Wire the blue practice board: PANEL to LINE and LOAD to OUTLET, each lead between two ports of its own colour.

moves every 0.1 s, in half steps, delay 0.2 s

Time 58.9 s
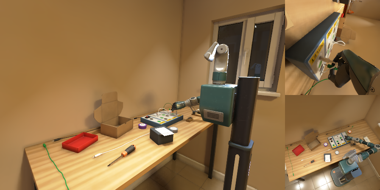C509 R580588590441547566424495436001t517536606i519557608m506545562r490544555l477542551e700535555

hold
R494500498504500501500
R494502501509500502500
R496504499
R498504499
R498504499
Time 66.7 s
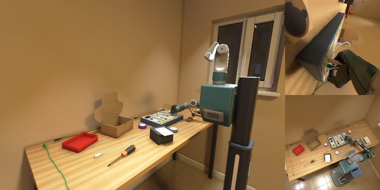C509 R580595591441547566424496436007t518531606i518563608m506543574r490540566l478540559e698575539

R516444482e512494497
R520416483498500499500
R516398492497500498500
R510390510492500491500
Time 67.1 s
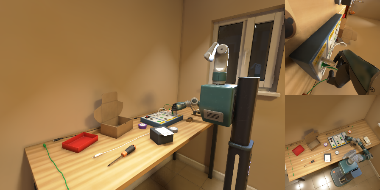C509 R582587589442547566424496435013t518527606i518567608m506543575r490540566l478540559e695583534

R504398531485500486500i499500500
R500420553480502483500
R498444569479502482500e466428572
R501474578480510483500e456458555
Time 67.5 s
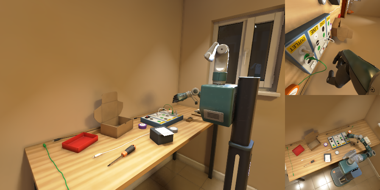C509 R585567593445556562424497436013t518527606i517567608m506543575r490540566l478540559e696570545

R502504584481520486500e456484539
R502534584482530487500
R502546584483532490500
R503556582484534491500
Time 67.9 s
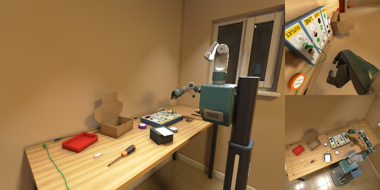C509 R585565609458570557418497443013t518527606i517567608m506543574r490540566l478540559e689560557

R503562582486534492500
R505566584486534492500
R503566585485534494500
R505562586485536496500
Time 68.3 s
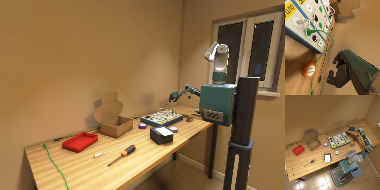C509 R586577626476579556407498463013t518527606i517567608m506543574r490540566l478540559e680562561

R505558586488538496500
R506548585494538498500
R506536582498538499500
R506524575501538498500
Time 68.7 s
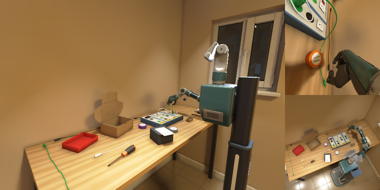C509 R587590644493586551401499488013t518527606i517567608m506543574r490540566l478540559e668565564

R505514569503540500500
R506508565503536500500
R506508562503530500500
R504518551503520500500
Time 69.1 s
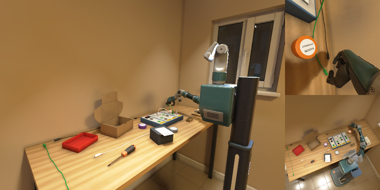C509 R589595661508586550401500517013t518527606i517567608m506543574r490540566l478540559e654564568

R503532532
R502528514
R500512503503500500500
hold
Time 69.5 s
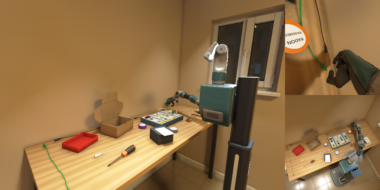C509 R590600669513586550403500525013t518527606i517567608m506543574r490540566l478540559e647562569

hold
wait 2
R501498496
R504498495
hold
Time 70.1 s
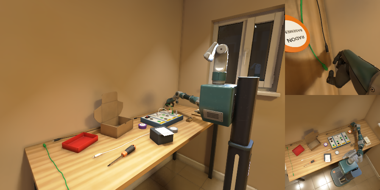C509 R590600670513585550403500525013t518527606i517567608m506543574r490540566l478540559e646562569

hold
hold
R500504497510500497500e501496496
R498510499519498494500
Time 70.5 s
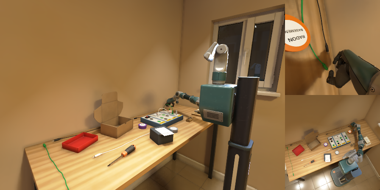C509 R590600670513585550403500525013t518527606i517567608m506543574r490540566l478540559e647562569

R500516500530496493500
R501518498534496491500
R501516498534498491500
R498516496530498493500
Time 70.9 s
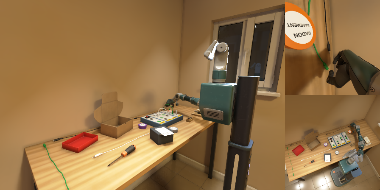C509 R590603671515577562403500524013t518527606i517567608m506543574r490540566l478540559e649564567

R498522496522498494500
R498526496512498497500t500502500i501497500
R500524497i501497499m500500499
R500516497t500508498i501492497m500500497r500500498l501500498
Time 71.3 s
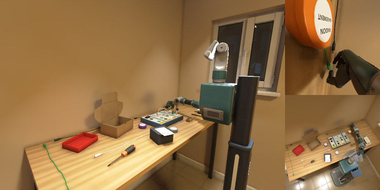C509 R590607671518563575403500523013t518527606i517567608m506543574r490540566l478540559e653570564

Rt500501500i500499500m500501500r500500501l501500500
R501500496t500506498i500494498m500500499r500500499l500500499
Rt501510496i502490496m500500497r500500497l500500498
Rt500498501i500502501m500500501r500500501l500500501
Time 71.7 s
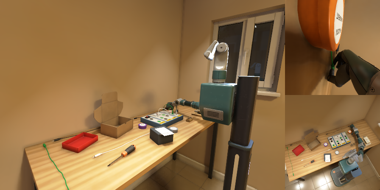C509 R590610671518562576403500523006t517532605i518562607m506544573r490540566l479539559e652571563

Rt500495502i499505502r500500502
Rt500502500i500497500m500500502r500500501l500500501
Rt501509497i501491497m500500497r500500497l500500497
R500496497t501508497i501491497l501500497
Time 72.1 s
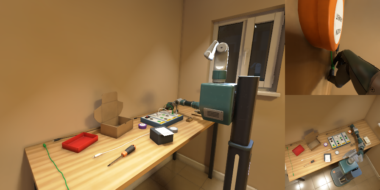C509 R590610671518562576403500523006t517531606i518562607m506544574r490540566l479539559e652571563

R500488497t501507497i501493497m500500497r500500497
R500474497m500500497r500500497l501501498
R501458496t501508497m500500497l500500498
R501458496t501508496i502492496m500500497r500500497l500500498
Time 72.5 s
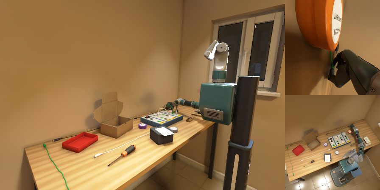C509 R590609672518563576403500523002t518534606i518558607m506544570r490540562l479540556e652571563

R501474496t501509496i502491496m500500497r500500497l500500498
hold
Rt501510495i501490495m500500497r500501498l500501498
hold
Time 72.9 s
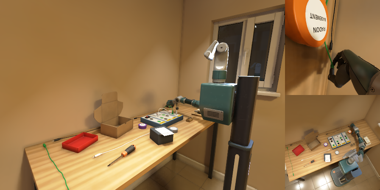C509 R590603671518562576403500523001t518535606i519558607m507544566r490540559l479540553e654569564

R504496495t501511494i502489494m500501498
R518480493497500500500t501512494r499501499l500501499
R535462494494500501500
R543456490482500504500t501513493i500488493r500501499
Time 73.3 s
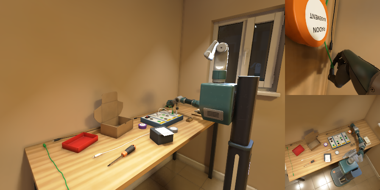C509 R590603671518563576403500522001t518535606i520558608m507544563r490541557l478541552e654569564

R538466483470500507500r500502499
R526468479462500511500t502514492i502487492
R519470474460500510500t502515491i503486491
R516466469460500510500t502516490i503485490
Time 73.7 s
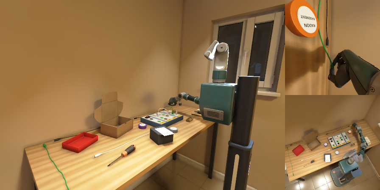C509 R598596669515574566403500522002t517535607i518558608m506545563r490542556l478542551e660565565

R513464462458500509500t502517489i503484489
R505458454458500509500t503518489i503483489
R498452446460502510500
R491444436460504510500
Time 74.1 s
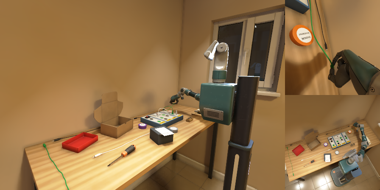C509 R601590662510590542402500522001t517535606i520558608m506545563r490543556l478542551e660559568

R486438429460506510500
R477436425463512510500
R472436421466518509500
R467436420467522510500
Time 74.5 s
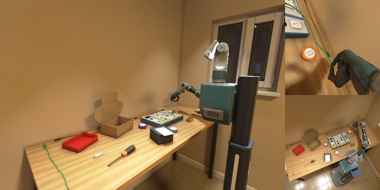C509 R599579649504599516403500525002t518535607i518558608m506545563r490543556l478542551e660554570

R467438420469524512500
R465440421472526514500
R461440418472528514500
R458440416474528515500
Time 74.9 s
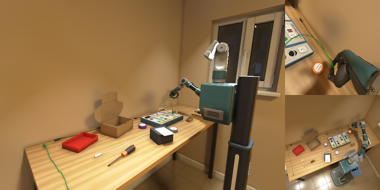C509 R592567632498600494408500539002t518535607i518558608m506545563r490543556l478542551e661553570

R457442415472528517500
R457444415474528518500
R455446416474528518500
R454450415476526519500
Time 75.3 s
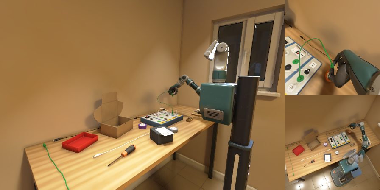C509 R583555615485596477417500556002t518535607i518558608m506545563r490543556l478542551e663555569

R454456415476526522500
R455460416478528523500
R455462416479528522500
R452470414482530521500
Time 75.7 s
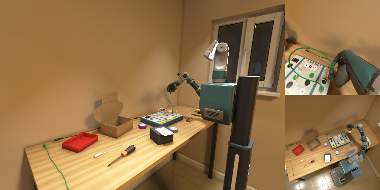C509 R574545598467588467429500571002t518535607i518558608m506545563r490543556l478542551e662558568

R449476412484532521500
R450488410491536516500
R450502410494538508500
R453520417498540503500
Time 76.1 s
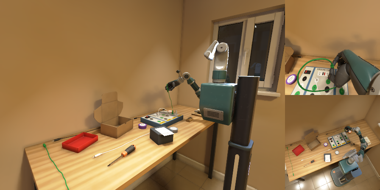C509 R563539581448578466446501584002t518535607i518558608m506545563r490543556l478542551e659562567

R458538426499540502500
R467554438499540502500
R472566447499540502500
R478580456500540500500
